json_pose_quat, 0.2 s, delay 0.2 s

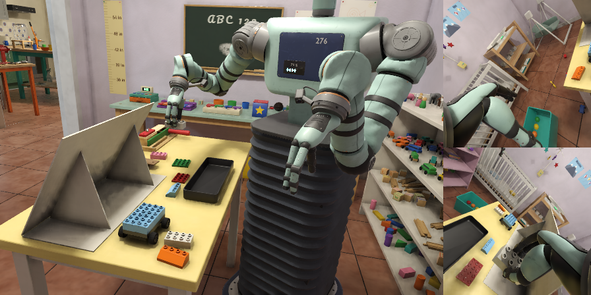R 274 -353 203, 0 0 -100, 93 37 0, 26, tips 13 19 104, 18 56 106, 3 57 105. L 470 172 243, 0 0 -100, -100 0 0, 81, tips 13 10 103, 18 -89 104, 3 -90 105. Base. Camera 938 341 457, -75 -57 -33, -61 79 5
{"right": {"position": [0.274, -0.353, 0.203], "rotation": [0.002, 0.562, 0.827, 0.001], "gripper": 0.026, "thumb": [0.013, 0.019, 0.104], "index": [0.018, 0.056, 0.106], "middle": [0.003, 0.057, 0.105]}, "left": {"position": [0.470, 0.172, 0.243], "rotation": [0.000, -0.707, 0.707, 0.002], "gripper": 0.081, "thumb": [0.013, 0.010, 0.103], "index": [0.018, -0.089, 0.104], "middle": [0.003, -0.090, 0.105]}, "base": [0.000, 0.000, 0.000]}

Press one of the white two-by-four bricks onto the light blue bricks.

{"right": {"position": [0.370, -0.289, 0.193], "rotation": [0.002, 0.558, 0.830, 0.004], "gripper": 0.011, "thumb": [0.016, 0.047, 0.094], "index": [0.017, 0.036, 0.099], "middle": [0.004, 0.047, 0.102]}, "left": {"position": [0.471, 0.172, 0.243], "rotation": [0.000, -0.707, 0.707, 0.001]}}
